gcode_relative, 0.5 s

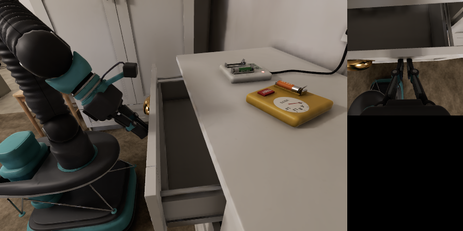R 438 -265 155, 59 0 -81, -1 -100 0, 8. Camera 502 -587 409, 4 82 -57, 99 -9 -6

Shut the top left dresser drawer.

G91 G1 X93.6 Y-0.5 Z0.2 A0.0 B0.0 C0.0 S8.9
